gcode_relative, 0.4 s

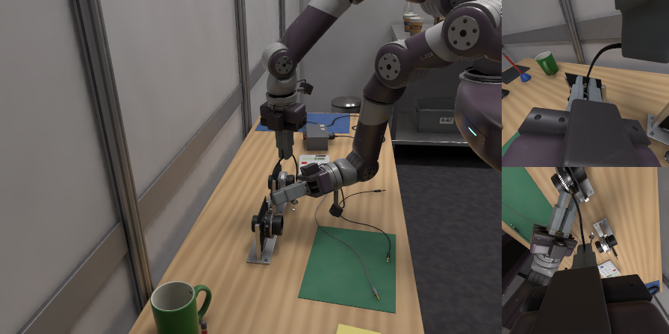R 526 -32 206, -3 -9 -100, 93 -38 1, 3. L 537 43 123, 85 49 -18, 40 -83 -38, 12. Base. Camera 397 925 632, 20 -88 -43, -98 -20 -5

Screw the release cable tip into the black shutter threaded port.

T1 G91 G1 X0.4 Y-0.2 Z-0.2 A0.0 B0.0 C0.0 S0.0
T2 G91 G1 X7.5 Y4.7 Z-4.1 A-0.7 B-4.2 C10.2 S11.9
